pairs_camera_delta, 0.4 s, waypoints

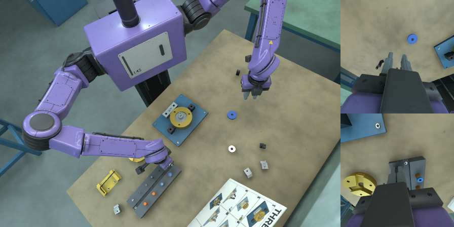R -24 212 869, 15 41 90, 73 57 -38, 6. L 332 -76 830, 16 41 90, -99 5 15, 25. Base. Camera 898, -15 -41 -90

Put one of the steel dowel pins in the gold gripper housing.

R: position x=-3 y=-14 z=-23 rotation rx=-0.1 ry=-0.3 rz=-0.7 grip=-6 | L: position x=+0 y=+0 z=+0 | base forward=+0 left=+0 turn_left=+0.0
